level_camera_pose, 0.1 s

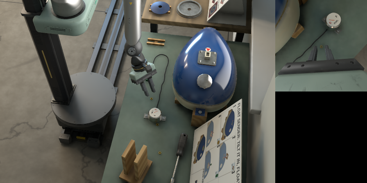R 6 1352 1022, 30 87 -39, -80 0 -60, 26. Camera 1399, -3 80 60, 100 4 0
R502838506530587461420500440026

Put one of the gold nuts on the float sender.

R502842505522587456410500456026
